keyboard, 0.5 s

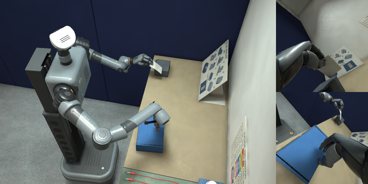R 84 1449 924, 1 99 -15, -4 15 99, 31, tips 17 23 123, 26 70 125, 6 70 125, -15 71 121. L 63 1454 1485, 92 36 -17, -36 93 7, 0, tips 17 -42 123, 24 -55 124, 6 -53 124, -13 -40 60. Base. Camera 2406, -2 77 64, 100 2 0

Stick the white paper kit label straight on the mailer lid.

L> a5 r4 s99 q3 ring 0 -1 -2
